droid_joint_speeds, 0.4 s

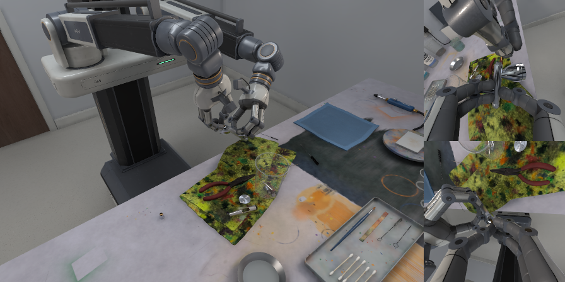R joints -8 98 268 18 -104 102, 688 -7 150, -16 29 -94, -3 -96 -29, 0, tips 0 -5 145, 12 6 147, -12 4 146. L joints 4 86 170 52 -72 -23, 719 34 102, 33 -73 -60, -90 -5 -43, 4, tips 0 14 130, 12 -7 131, -12 -7 131. Torso joints 596. Camera 1149 -351 543, -65 44 -62, 59 81 -3

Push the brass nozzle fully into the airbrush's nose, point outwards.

[0.00, 0.01, -0.029, 0.01, 0.11, 0.06, 1.00, 0.000, 0.000, 0.000, 0.000, 0.000, 0.000, 0.000, 0.000, 0.000, 0.00, 0.00, 0.000, 0.00, 0.00, 0.00, 1.00, 0.000, 0.000, 0.000, 0.000, 0.003, -0.003, 0.000, 0.000, 0.000, 0.000]
